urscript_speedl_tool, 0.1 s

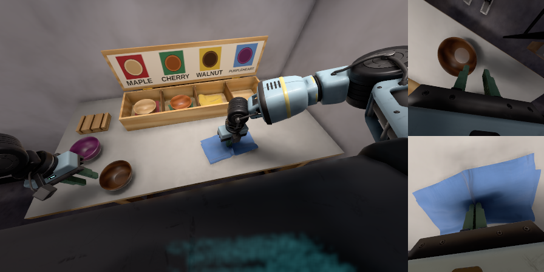R 115 536 325, 0 100 -1, 96 0 29, 2. L -386 453 140, 15 99 7, -87 17 -47, 32. Base. Head -12 55. Camera 551, 0 82 57, 100 0 0

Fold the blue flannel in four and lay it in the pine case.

speedl(in_tool([0.000, 0.000, -0.050, 0.00, 0.00, 0.00]), a=5) # right
rq_move(249) # right
speedl(in_tool([0.000, 0.000, 0.000, 0.00, 0.00, 0.00]), a=5) # left
rq_move(181) # left
set_base([0.000, 0.000, 0.00])
set_head([0.00, 0.00])
